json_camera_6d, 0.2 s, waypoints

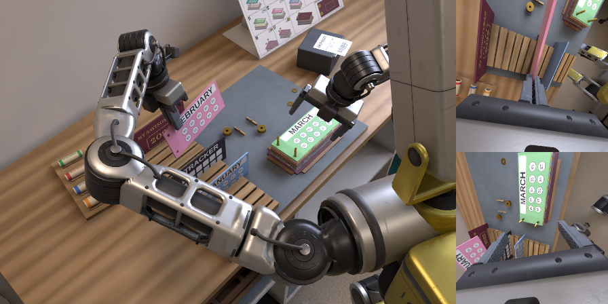R 200 -69 1056, -26 42 87, 84 54 -1, 103. L -117 -65 1020, 27 65 72, 75 32 -57, 3. Base. Camera 956, -5 -64 -77
{"right": {"position": [0.200, -0.069, 1.056], "rotation": [0.473, -0.727, 0.498, 0.841, 0.541, -0.009], "gripper": 0.103}, "left": {"position": [-0.117, -0.065, 1.020], "rotation": [0.600, -0.692, 0.402, 0.755, 0.322, -0.572], "gripper": 0.003}, "base": [0.000, 0.000, 0.000]}

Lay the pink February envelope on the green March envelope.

{"right": {"position": [0.178, -0.070, 1.018], "rotation": [0.356, -0.802, 0.479, 0.835, 0.503, 0.221], "gripper": 0.103}, "left": {"position": [-0.059, -0.057, 1.021], "rotation": [0.464, -0.794, 0.393, 0.734, 0.097, -0.672], "gripper": 0.000}, "base": [0.000, 0.000, 0.000]}
